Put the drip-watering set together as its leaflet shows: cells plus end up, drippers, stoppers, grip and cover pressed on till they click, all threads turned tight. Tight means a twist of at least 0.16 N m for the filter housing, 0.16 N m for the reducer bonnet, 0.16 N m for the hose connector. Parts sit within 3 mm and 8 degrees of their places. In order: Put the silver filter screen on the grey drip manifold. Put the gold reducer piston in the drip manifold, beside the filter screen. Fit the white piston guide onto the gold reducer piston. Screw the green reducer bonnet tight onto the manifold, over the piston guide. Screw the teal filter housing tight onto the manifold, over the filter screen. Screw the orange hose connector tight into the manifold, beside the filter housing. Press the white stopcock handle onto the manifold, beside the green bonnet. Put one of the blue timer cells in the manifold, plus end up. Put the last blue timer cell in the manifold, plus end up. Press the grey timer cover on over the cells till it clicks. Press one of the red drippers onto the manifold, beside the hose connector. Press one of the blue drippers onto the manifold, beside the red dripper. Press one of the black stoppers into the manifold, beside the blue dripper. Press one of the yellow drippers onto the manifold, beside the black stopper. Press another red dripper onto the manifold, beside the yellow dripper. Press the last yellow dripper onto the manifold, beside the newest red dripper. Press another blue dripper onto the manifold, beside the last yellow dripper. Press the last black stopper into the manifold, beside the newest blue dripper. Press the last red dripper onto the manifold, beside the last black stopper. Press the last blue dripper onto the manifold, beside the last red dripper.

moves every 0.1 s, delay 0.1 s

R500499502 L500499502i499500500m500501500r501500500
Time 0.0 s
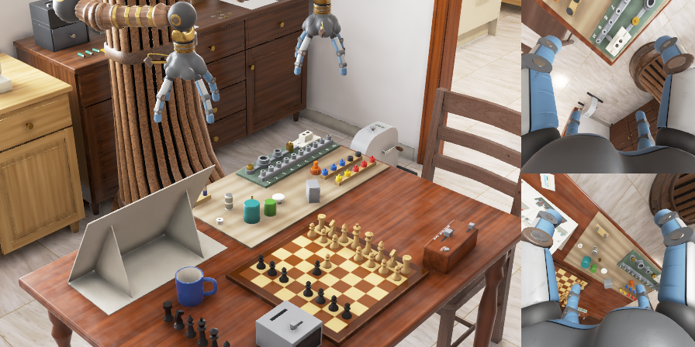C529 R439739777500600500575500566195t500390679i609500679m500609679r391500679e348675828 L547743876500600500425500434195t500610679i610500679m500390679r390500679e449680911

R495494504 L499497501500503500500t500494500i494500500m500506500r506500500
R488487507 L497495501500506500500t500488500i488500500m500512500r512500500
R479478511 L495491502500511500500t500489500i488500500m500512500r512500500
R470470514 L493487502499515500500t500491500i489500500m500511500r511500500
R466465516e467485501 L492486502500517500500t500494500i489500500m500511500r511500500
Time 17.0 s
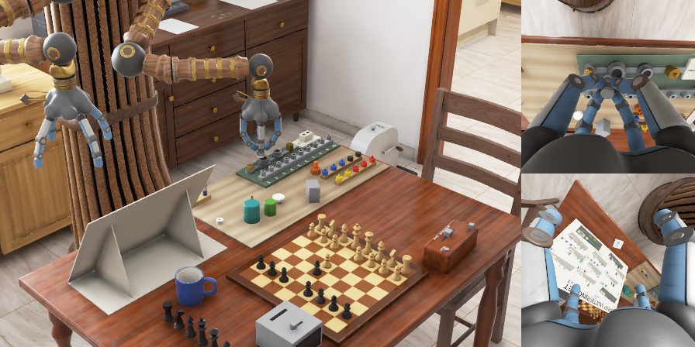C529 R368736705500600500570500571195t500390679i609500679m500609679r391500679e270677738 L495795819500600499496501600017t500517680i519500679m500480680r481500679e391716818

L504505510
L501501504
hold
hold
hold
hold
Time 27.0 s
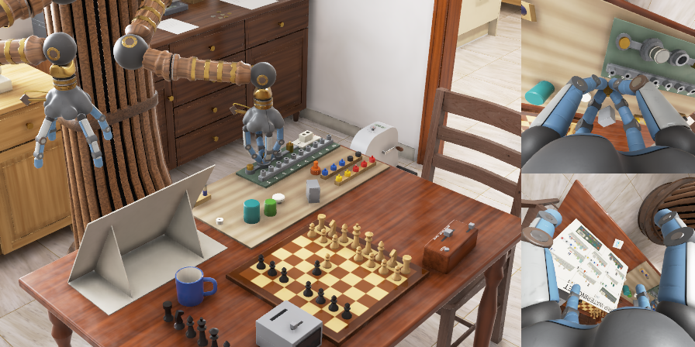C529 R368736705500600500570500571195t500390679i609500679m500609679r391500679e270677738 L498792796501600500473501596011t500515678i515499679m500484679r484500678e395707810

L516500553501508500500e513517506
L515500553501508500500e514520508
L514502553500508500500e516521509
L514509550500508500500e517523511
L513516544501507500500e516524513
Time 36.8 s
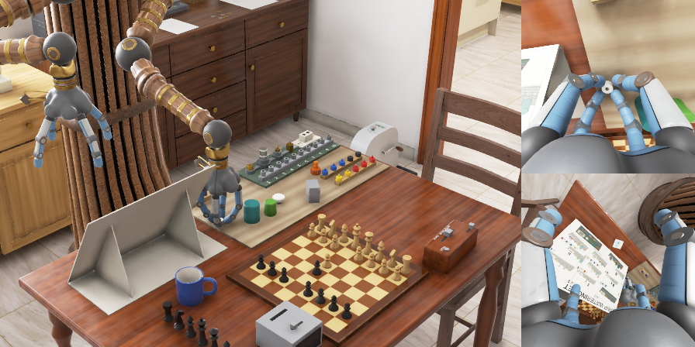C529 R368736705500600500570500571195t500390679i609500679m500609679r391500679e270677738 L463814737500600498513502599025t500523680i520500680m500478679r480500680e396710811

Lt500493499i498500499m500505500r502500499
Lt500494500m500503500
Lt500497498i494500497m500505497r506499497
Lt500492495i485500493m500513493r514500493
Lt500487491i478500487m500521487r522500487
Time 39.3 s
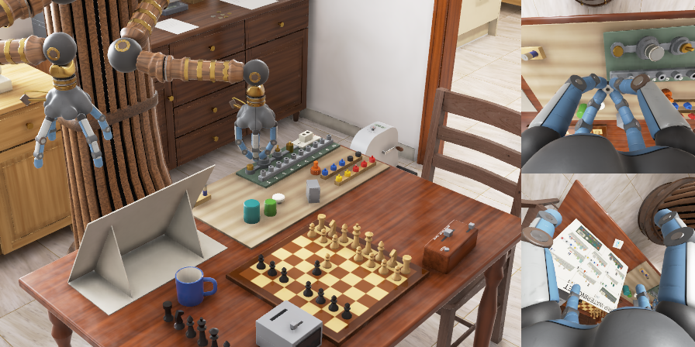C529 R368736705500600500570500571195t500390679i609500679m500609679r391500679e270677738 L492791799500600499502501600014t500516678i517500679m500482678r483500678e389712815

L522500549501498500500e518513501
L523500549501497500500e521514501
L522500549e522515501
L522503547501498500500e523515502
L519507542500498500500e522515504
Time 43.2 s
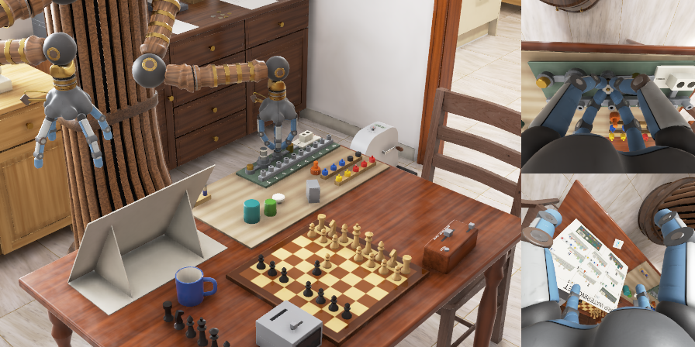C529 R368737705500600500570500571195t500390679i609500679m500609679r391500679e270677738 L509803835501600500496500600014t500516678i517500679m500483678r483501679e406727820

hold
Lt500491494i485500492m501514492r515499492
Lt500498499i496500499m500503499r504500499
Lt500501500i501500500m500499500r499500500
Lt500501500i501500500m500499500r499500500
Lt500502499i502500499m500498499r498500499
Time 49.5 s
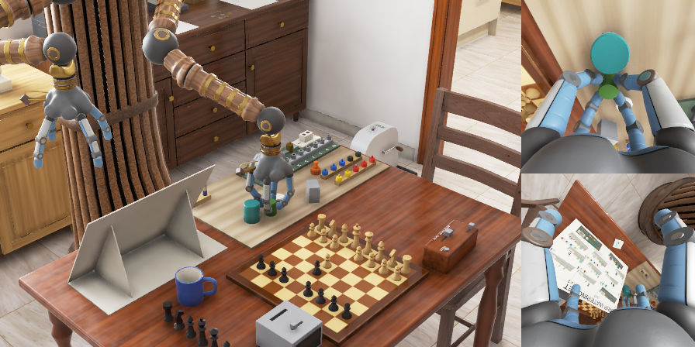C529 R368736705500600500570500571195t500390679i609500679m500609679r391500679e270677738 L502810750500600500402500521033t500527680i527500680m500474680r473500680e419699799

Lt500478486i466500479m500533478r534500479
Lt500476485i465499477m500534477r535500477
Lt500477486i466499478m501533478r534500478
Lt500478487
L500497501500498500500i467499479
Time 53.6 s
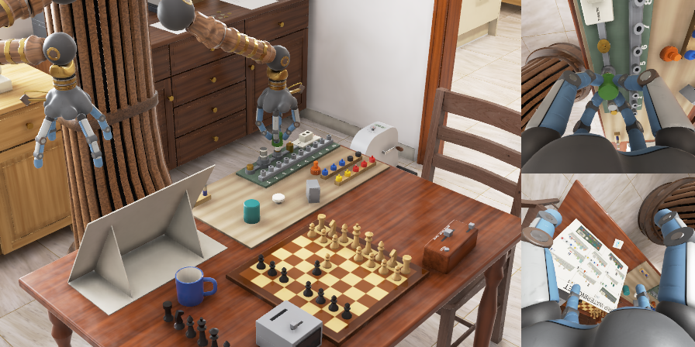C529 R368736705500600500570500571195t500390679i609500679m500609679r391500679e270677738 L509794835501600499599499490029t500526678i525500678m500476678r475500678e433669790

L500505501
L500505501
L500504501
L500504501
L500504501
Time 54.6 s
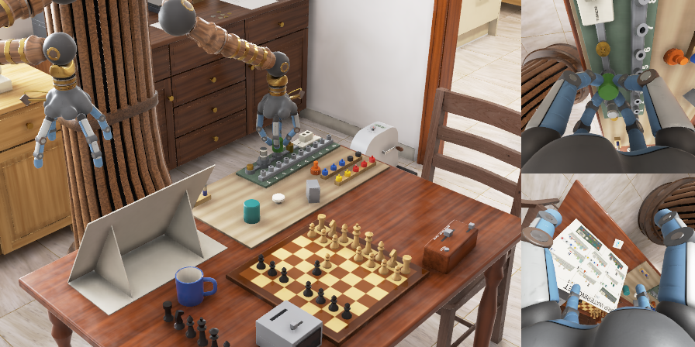C529 R368736705500600500570500571195t500390679i609500679m500609679r391500679e270677738 L509800835501600499599499490029t500526678i525500678m500476678r475500678e434673791

L500504501
L500505501
L500500501
hold
hold
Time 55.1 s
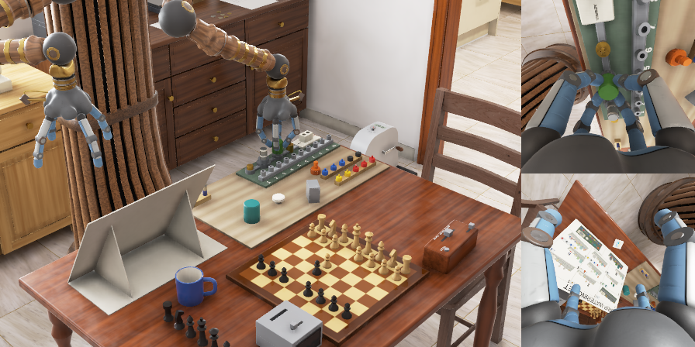C529 R368736705500600500570500571195t500390679i609500679m500609679r391500679e270677738 L509801835501600499599499490029t500526678i525501678m500476678r476500678e434674791

hold
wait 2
L500500501500501500500
L500500501500505500500
L500500501499511500500
L500500501499521500500
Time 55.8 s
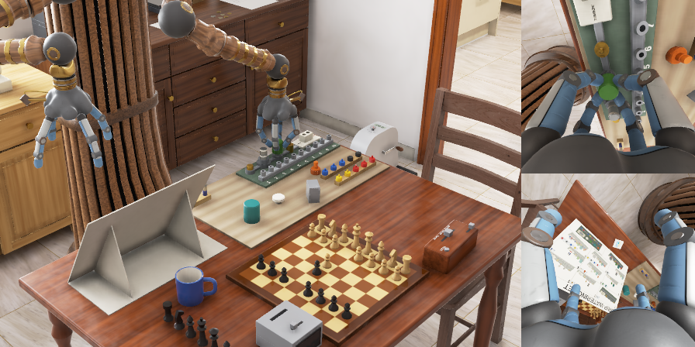C529 R368736705500600500570500571195t500390679i609500679m500609679r391500679e270677738 L509801835501600499599499484029t500526678i525500678m500476678r476500678e433675791

L500500502500531500500
L500500502500542500500
L500500502500550500500
L500500502499554500500
L501500502499555500500t500477487i467497480
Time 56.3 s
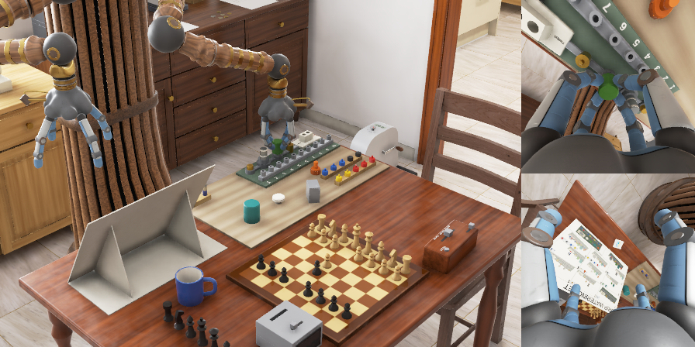C529 R368736705500600500570500571195t500390679i609500679m500609679r391500679e270677738 L509801835500600499563500422029t500526678i525500678m500476678r476500678e425688795

L501500501500555500500
L501500501500556500500
L500500501499557500500
L501500501499557500500
L501500501499557500500
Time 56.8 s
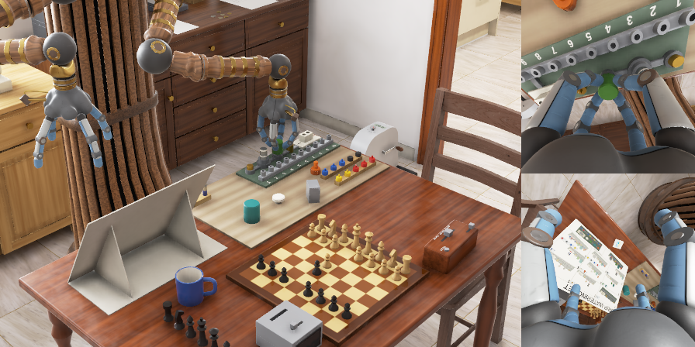C529 R368736705500600500570500571195t500390679i609500679m500609679r391500679e270677738 L509801835499600500462500407029t500525678i525500678m499476678r475500678e413709806

L500500501499557500500
L500500501500557500500
L501500501500557500500
L501500501499557501500
L500500501499557501500
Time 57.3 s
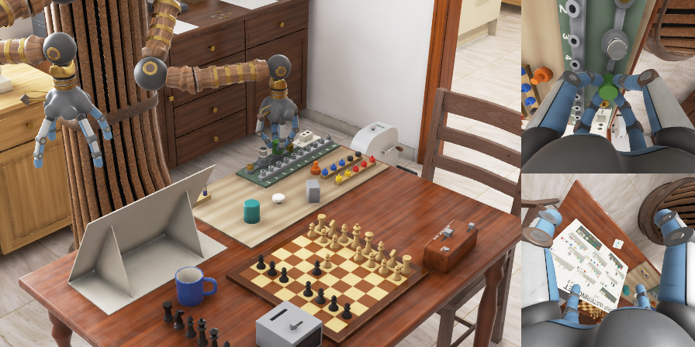C529 R368736705500600500570500571195t500390679i609500679m500609679r391500679e270677738 L509802835500600501400500490029t500525678i525500678m499476678r475500678e407731824

L500500501499557500500
L500500501500557500500
L500500501500557500500
L500500501499557500500
L500500501499557501500m504533478r534502478
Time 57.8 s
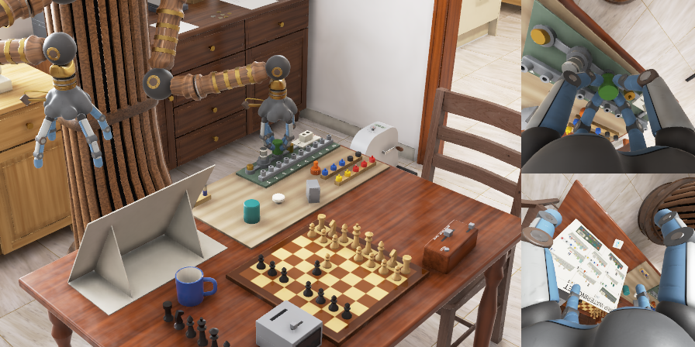C529 R368736705500600500570500571195t500390679i609500679m500609679r391500679e270677738 L509802835501600502445499584029t500525678i525500678m499476678r475500678e408751850

L500500501500557501500
L500500501499549500500e514513531
L500500501499538500500e501501504
L500500501499526500500e495496489
L500500501500516500500e495495487
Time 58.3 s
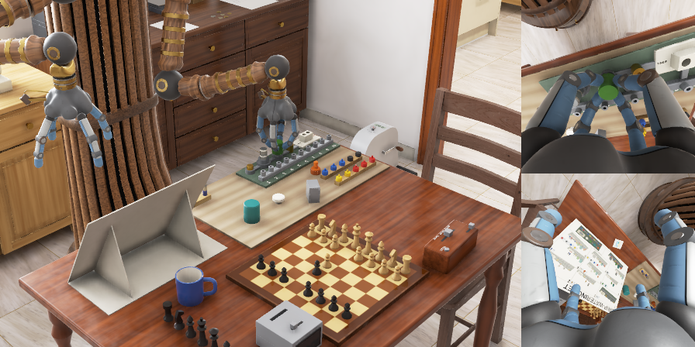C529 R368736705500600500570500571195t500390679i609500679m500609679r391500679e270677738 L509802835501600501531499595029t500526678i525500678m499476678r475500678e415760869

L500499501500507500500
L500500501500502500500
hold
hold
hold
hold
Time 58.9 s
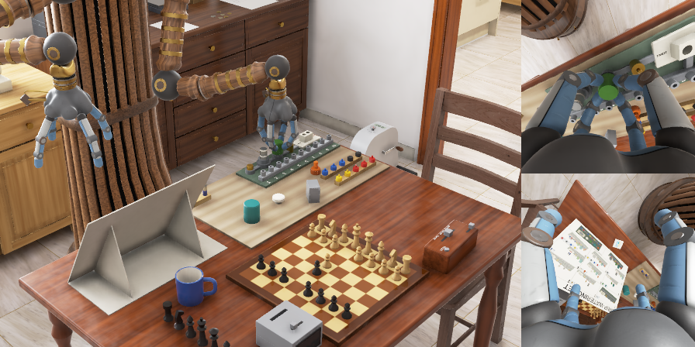C529 R368736705500600500570500571195t500390679i609500679m500609679r391500679e270677738 L509802835501600501541499591029t500526678i525500678m500476678r475500678e414759867

L500499502499499500500t500486492i479499489m503521488r521501488e498497491
L500499502499499501500t500497499i496500499m500504499r504500499e497494486
L500499502499498501500t500501500i501500500m500499500r499500500e497494486
L500499502500497500500t500502500i501500500m500499500r499500500e495493485
L500500502500494500500t500502499i501500499m500499499r499500499e492490478
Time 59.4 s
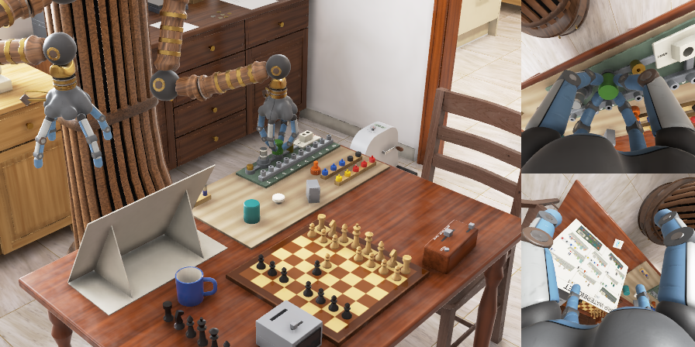C529 R368737705500600500570500571195t500390679i609500679m500609679r391500679e270677738 L509802835500600500539501592033t500527678i527500679m499474679r473500679e412757862

L500500501500490500500t500502499i502500499m500499499r498501499e491485471
L500499501500479500500t500504500i504499499m500497499r497501499
L500499501501467500500t500502501r497502500
L500500502501456500500m500497500r497501500e490473458
L500500501501448499500t500501501i502500501m500496501r497500501
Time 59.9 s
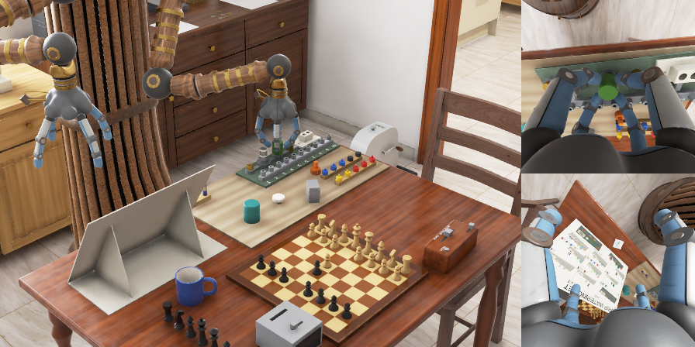C529 R368736705500600500570500571195t500390679i609500679m500609679r391500679e270677738 L509802835499600500499500600040t500531678i531500678m500471678r470501678e408749847

L500499500501445499500
L500499501501444500500
L500499501500444500500t500501500
L500499501500446500500
L499499501501451500500e503470473
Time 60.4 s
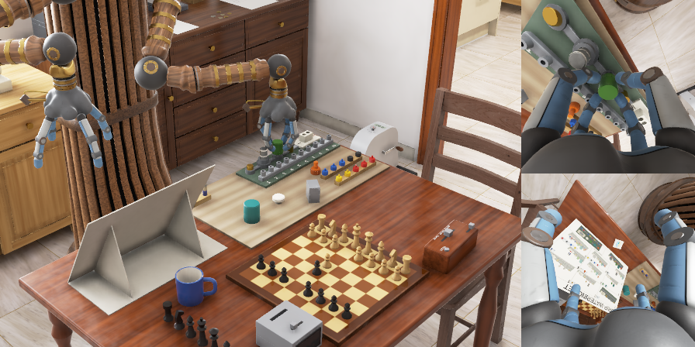C529 R368737705500600500570500571195t500390679i609500679m500609679r391500679e270677738 L509802835499600499413500549044t500532679i532500679m500468679r468500679e407730823

L500499501501457500500
L500500502501458500500
L500500501501453500500
L500500501501447500500
L500499501501445499500
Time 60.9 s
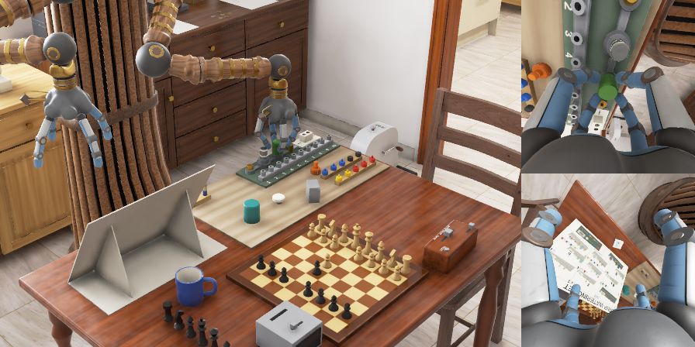C529 R368736705500600500570500571195t500390679i609500679m500609679r391500679e270677738 L509802835499600499407499463045t500532679i532500679m500468679r468500679e412713808

L499499501500445500500
L499499501500445500500
L500499501501444500500
L500499501501444500500e524460484
L500499501501445500500
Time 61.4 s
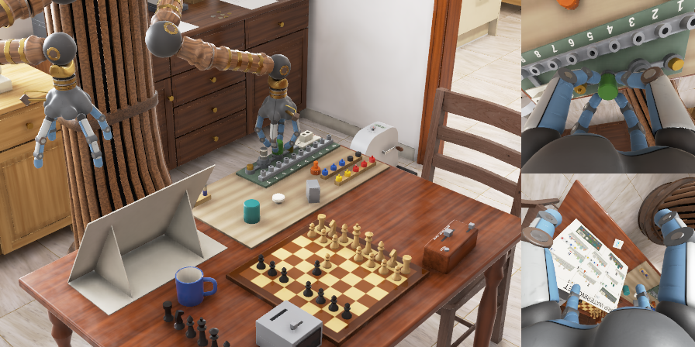C529 R368736705500600500570500571195t500390679i609500679m500609679r391500679e270677738 L509802835500600500487500401045t500532679i532500679m500468679r468500679e422692796

L500499501500445500500
L500499502500445500500
L500499502501444500500
L500499501501444500500
L500499501500445500500e531464498
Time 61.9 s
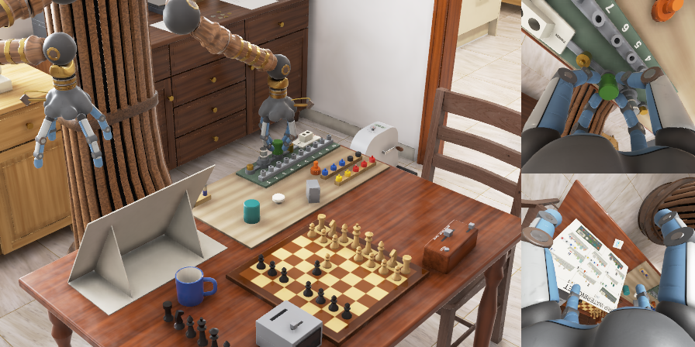C529 R368736705500600500570500571195t500390679i609500679m500609679r391500679e270677738 L509802835500600500580500440045t500532679i532500679m500468679r468500679e437672791

L500499501500448500500e526472500
L500499501500456501500e510488500
L499500501500467501500
L499500501501479500500
L500500501501487500500
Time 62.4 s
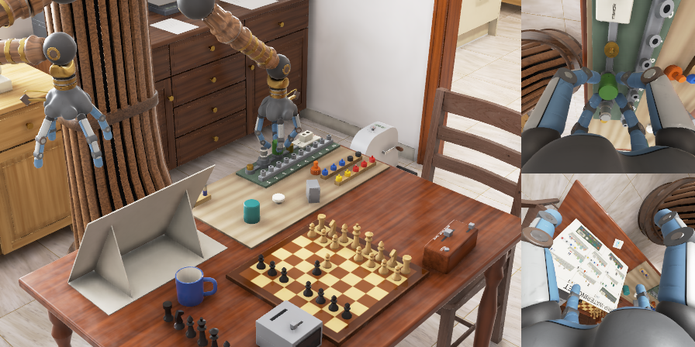C529 R368736705500600500570500571195t500390679i609500679m500609679r391500679e270677738 L509802835500600499599500517045t500532679i532500679m500468679r468500679e448661791

hold
hold
L500499501499501500500t500499500i499500500m500501500r501500500
L500499501499502500500t500495500i495500500m500505500r505500500
L500499502500503500500
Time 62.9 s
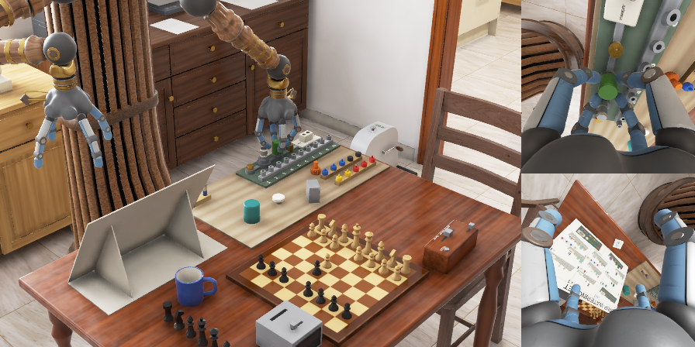C529 R368736705500600500570500571195t500390679i609500679m500609679r391500679e270677738 L509802835500600500597500524044t500532679i532500679m500468679r468500679e450659791

L500500502500505500500t500495500i495500500m500505500r505500500
L500500501500508500500t500495500i495500500m500505500r505500500
L500500501500512500500t500495500i495500500m500505500r505500500
L500500501500521500500t500499499i498500499m500502499r502500499
L500500501500531500500t500491495i485501492m501515492r514499492
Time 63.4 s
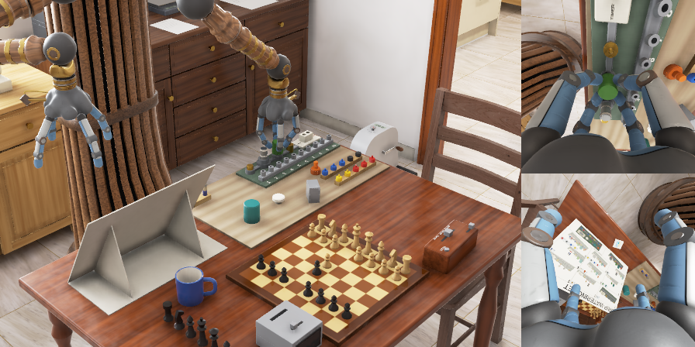C529 R368736705500600500570500571195t500390679i609500679m500609679r391500679e270677738 L509801835500600500600500507033t500526680i527500680m499473680r473501680e448661791

L500501501499543500500t500482489i473501483m501528483r527499483
L500500502499552500500t500476485i465501477m501535477r535499477
L500499502499555499500t500477486r533499479
L500499502499555499500r533498479
L500499502500555500500t500478487i467502479
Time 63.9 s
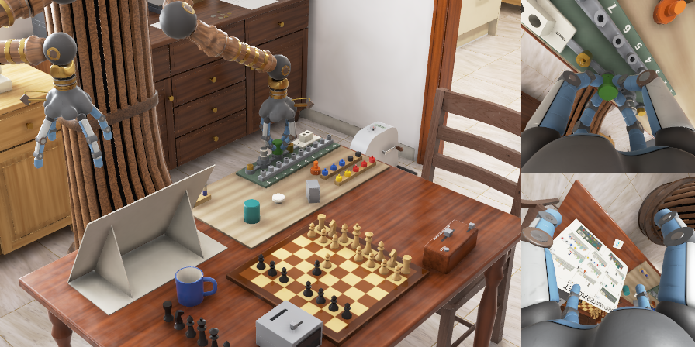C529 R368736705500600500570500571195t500390679i609500679m500609679r391500679e270677738 L509802835500600500568500427029t500524678i525499678m500475678r475501678e434676792

L500499502500555500500
L500499502499556500500
L500499502499556500500
L500499502499555499500
L500499502499555500500
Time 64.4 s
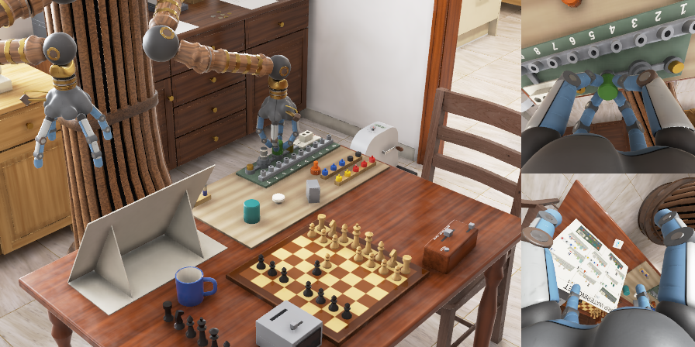C529 R368736705500600500570500571195t500390679i609500679m500609679r391500679e270677738 L509802835500600500470500405029t500524678i525499678m500475678r475501678e420696798

L501499502500556500500
L501499501499556500500
L501499501499555500500
L500499501499555500500
L500499501499555500500i467503478m500533479r533497479
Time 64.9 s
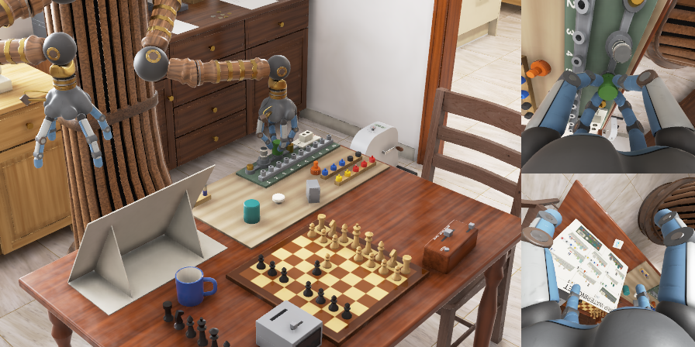C529 R368736705500600500570500571195t500390679i609500679m500609679r391500679e270677738 L509802835500600500402500479029t500524678i525499678m500475678r475501678e409718812

L501499501499556500500
L501499501500556500500
L500499501500555500500e500536540
L500499501499555500500
L500499501499555501500
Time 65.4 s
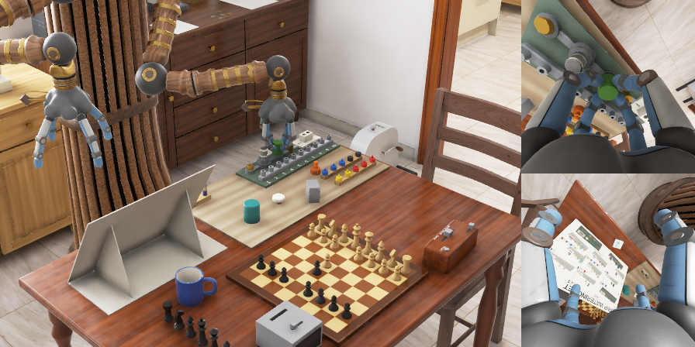C529 R368736705500600500570500571195t500390679i609500679m500609679r391500679e270677738 L509802835500600501433500575029t500524678i525500678m500475678r475501678e406740834

L500499501499556501500
L500499501499554500500
L500499501499546500500e510516530
L500498501499535500500r532496480e506505510
L500498501500523500500e502499498
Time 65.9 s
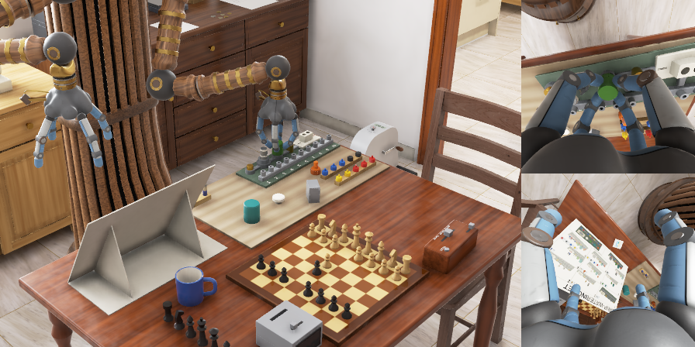C529 R368736705500600500570500571195t500390679i609500679m500609679r391500679e270677738 L509802835500600500523500597029t500524678i525500678m500475678r475501678e410755858

L500498501500514500500e499497492
L500498501500507500500
hold
hold
Lt500483491i474503485m500526485r525497486
L500498501499498500500t500494497i491501496m500509496r509499496
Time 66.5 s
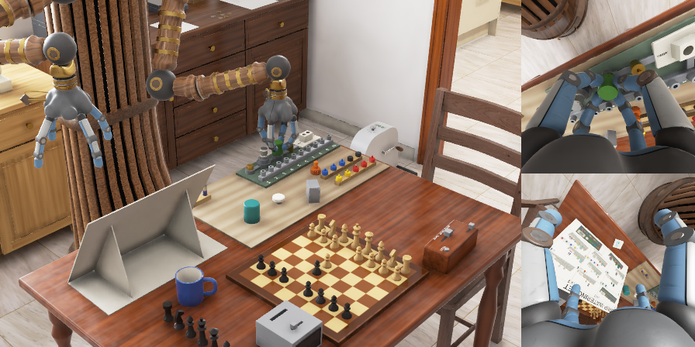C529 R368736705500600500570500571195t500390679i609500679m500609679r391500679e270677738 L509802835500600500541500591029t500524678i525500678m500475678r475501678e410755857

Lt500501500i501500500m500499500r499500500
L500499501500497500500t500501500r499500500
L500499501500494500500t500501500i501500500m499498500r498500500
L500499502500489500500t500502499i501500499m499498499r498500499e497493486
L500500502500479500500t500504499i503499499m499496499r496500499
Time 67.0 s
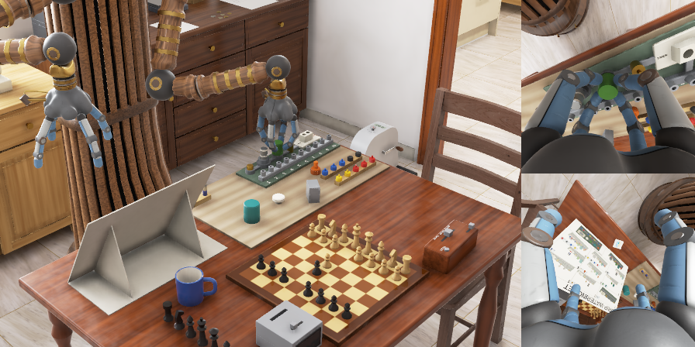C529 R368736705500600500570500571195t500390679i609500679m500609679r391500679e270677738 L509802835500600500536500593034t500527679i528500679m501473679r473501678e410754855

L500500501500467500500
L500499501500456500500t500502500
L500499501500448500500t500501501i502500501m500498501r498500501
L500500501501445500500t500501501r498499501
L500500501501444500500i502501501e499459453
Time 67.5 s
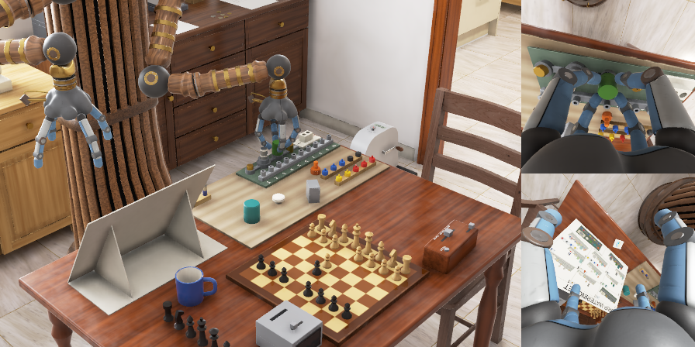C529 R368737705500600500570500571195t500390679i609500679m500609679r391500679e270677738 L509802835500600499469501595042t500531678i531499678m500469678r469501678e406743837

L500499502501444500500t500501500m500499500
L499499501501445500500m500499500
L499500501501445500500
L500499501501444500500
L500499501501444500500
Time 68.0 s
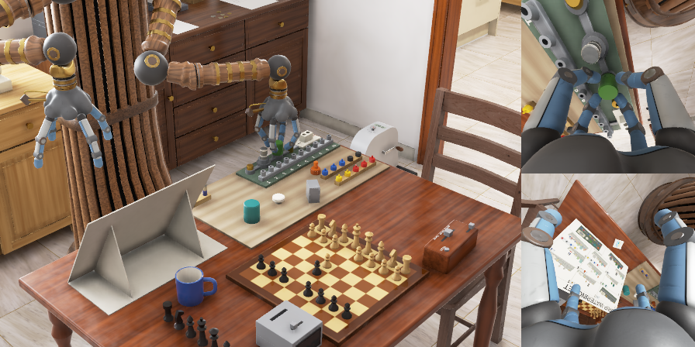C529 R368737705500600500570500571195t500390679i609500679m500609679r391500679e270677738 L509802835499600499402500520045t500532678i532500679m500467679r468500678e409721815

L500500501501445500500e515458471
L500499501500445500500
L500499501500444499500
L499499502501444500500
L499499502501445500500
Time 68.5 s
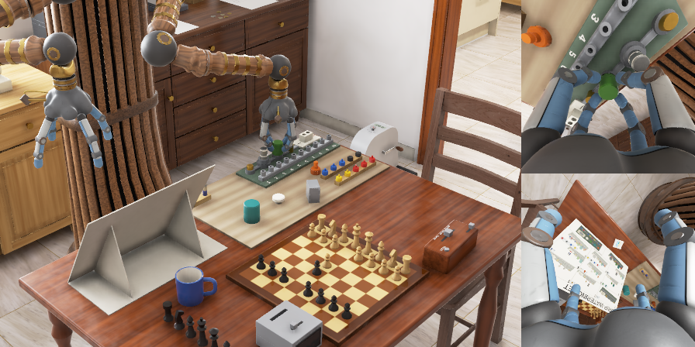C529 R368737705500600500570500571195t500390679i609500679m500609679r391500679e270677738 L509802835500600499435499424045t500532678i533500679m500467679r468500678e418699800

L500499501501445500500
L500499501500445500500e527460487
L500499501500444500500
L500499501501444500500
L500499501501445500500
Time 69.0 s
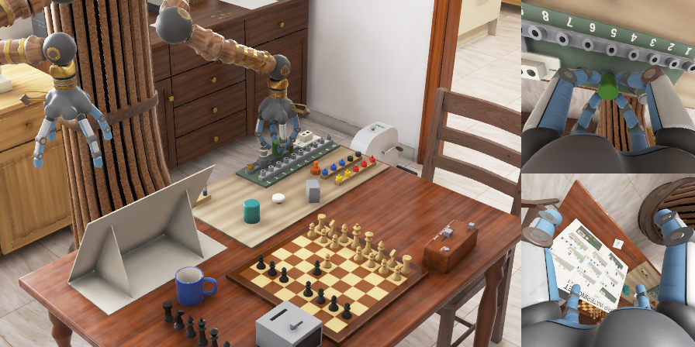C529 R368737705500600500570500571195t500390679i609500679m500609679r391500679e270677738 L509802835500600499534499406045t500532678i533500679m500467679r468500678e433678792

L499499501500445500500
L499500501500445500500
L500500501500446501500
L500499501500454501500e515485501
L500499501500465500500e503494500
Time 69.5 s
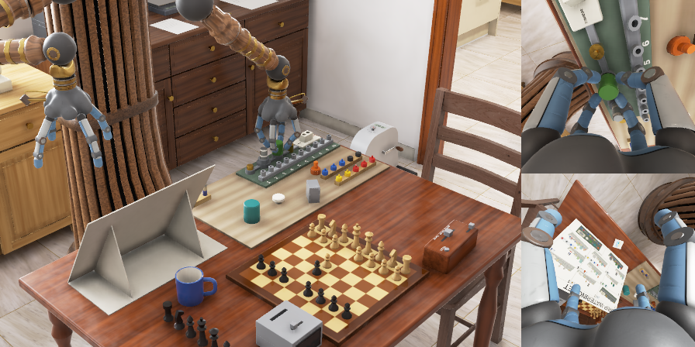C529 R368736705500600500570500571195t500390679i609500679m500609679r391500679e270677738 L509802835500600499599500483045t500532678i533500679m500467679r468500678e449660791

L499499501500477500500
L500499501500486500500
L500500501500493500500
hold
hold
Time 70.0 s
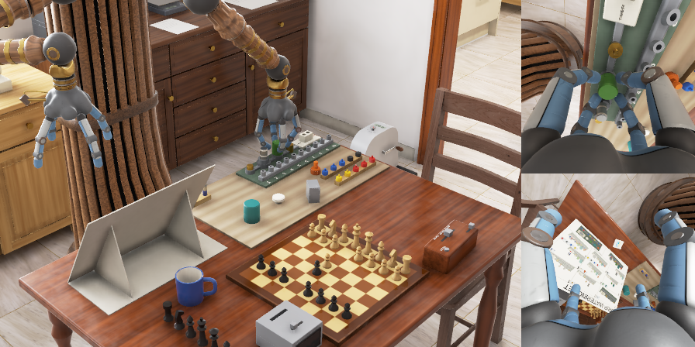C529 R368736705500600500570500571195t500390679i609500679m500609679r391500679e270677738 L509802835500600499597500524045t500532678i533500679m500467679r468500678e452657791

hold
L500499502500501501500t500496500i495500500m500504500r504500500
L500499502500502501500
L500500502500503500500i495500500m500504500
L500500501500505500500t500496500i495500500m500505500r504500500
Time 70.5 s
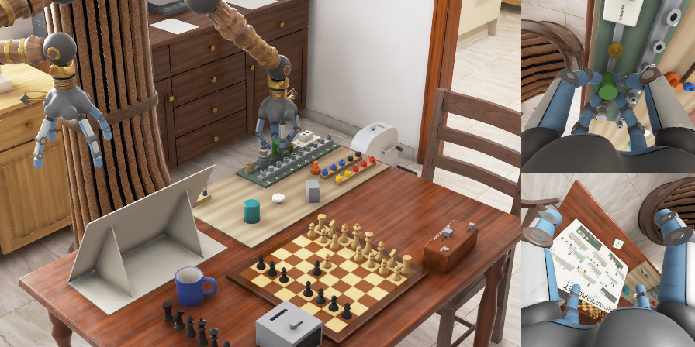C529 R368736705500600500570500571195t500390679i609500679m500609679r391500679e270677738 L509802835500600500597501522039t500529678i529500679m500470679r471500678e453657791

L500500501500508500500i495500500r504500500
L500500501500512500500t500496500i495500500m500505500r504500500e487510498
L500500501500521500500t500497499i494500497m500506498r505500498e471528498
L500500501500531500500t500488494i481500489m501519490r518500490
L500500501499543499500t500479488i469500480m501531481r531500481e467533501
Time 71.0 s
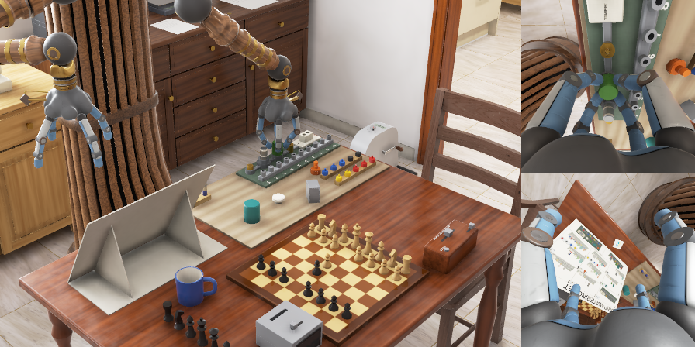C529 R368736705500600500570500571195t500390679i609500679m500609679r391500679e270677738 L509802835499600500600501495034t500527679i525500679m499473679r473500679e446663791

L500500501499552499500t500476485i466500477m501534477r534499478
L500499501499555500500t500477486i467500478m501533478
L500499501500555500500m501533479
L500499502500555500500t500478487r532501479
L500499502499556500500i467499479
